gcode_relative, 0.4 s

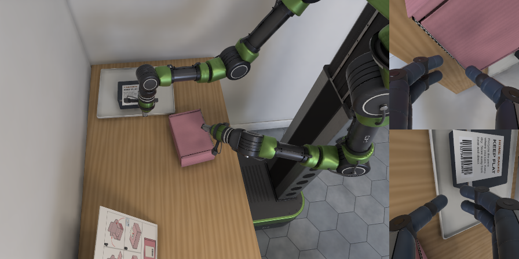R 660 -173 109, 17 -51 -84, -1 -85 52, 17, tips 0 -17 145, 12 16 146, -12 16 147. L 391 11 124, 14 -55 -82, 84 -38 40, 30, tips 0 24 146, 12 -23 147, -12 -23 147. Base. Camera 589 595 1123, -11 -52 -85, -99 14 4

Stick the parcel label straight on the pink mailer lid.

T1 G91 G1 X0.4 Y0.2 Z-0.2 A-0.6 B-0.2 C0.1 S16.6
T2 G91 G1 X0.0 Y0.0 Z0.0 A0.0 B0.0 C0.0 S30.4
M100 (base) -0.4 -0.1 0.0
